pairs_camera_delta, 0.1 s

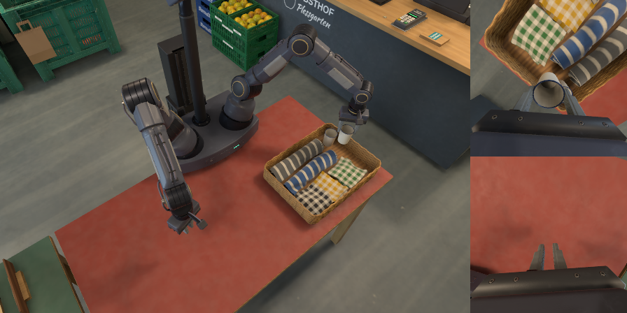R -165 249 1089, 1 60 80, -56 67 -49, 16. L 499 -118 1382, 1 60 80, -98 -17 13, 57. Base. Camera 1216, -1 -59 -80

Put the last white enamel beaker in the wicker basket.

R: rotation rx=+0.0 ry=+0.0 rz=+0.0 | L: position x=+0 y=+1 z=+2 grip=-3
